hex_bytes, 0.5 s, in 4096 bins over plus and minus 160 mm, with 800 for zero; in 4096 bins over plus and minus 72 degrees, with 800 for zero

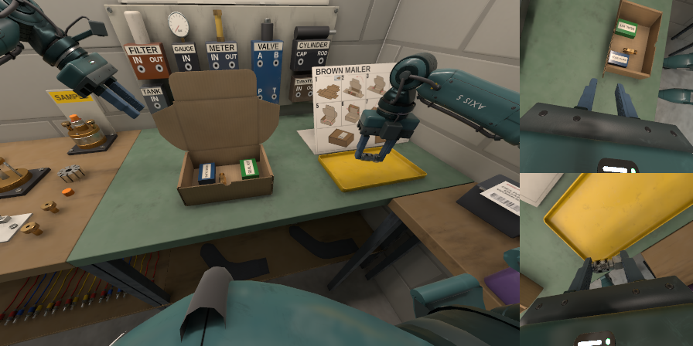R 310 293 396, 1 100 0, 98 -1 -21, 49. L -314 175 431, 52 85 13, 21 3 -98, 34. Base. Head -13 42. Camera 396, 0 67 74, 100 0 0

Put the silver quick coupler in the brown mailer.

6850E7749806800BA69E5800800800800800800B1C800800800800800
